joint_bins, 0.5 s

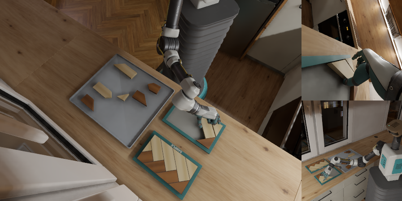R joints 24 22 81 68 -66 -91, 593 -264 32, 57 8 -82, 23 94 25, 52, tips 15 1 124, 15 92 126, 6 44 69, -10 40 61, -21 39 55. Torso joints 442. Base. Camera 702 -619 851, -38 15 -91, 38 92 -1

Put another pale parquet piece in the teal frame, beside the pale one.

128 128 133 126 126 133 136 128 128 128 128 128 128 128 127 130 128 127 130 128 128 129 128 128 128 128
